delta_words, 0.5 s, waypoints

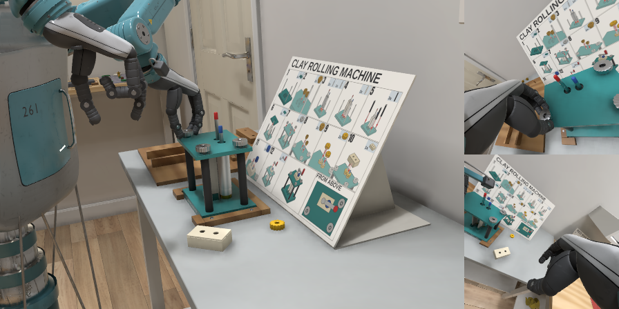R -170 130 660, 0 100 0, 100 0 8, 24, tips 15 19 125, 15 74 125, 6 43 74. L -114 243 994, 0 100 0, -66 0 -75, 20, tips 15 -29 125, 24 -63 125, 6 -64 125. Base. Camera 393, -2 29 96, 100 8 0

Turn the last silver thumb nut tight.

R right 0 open 1t500500500m500501500 L right 0 cw 7 close 17t502471489i498515495m499514494
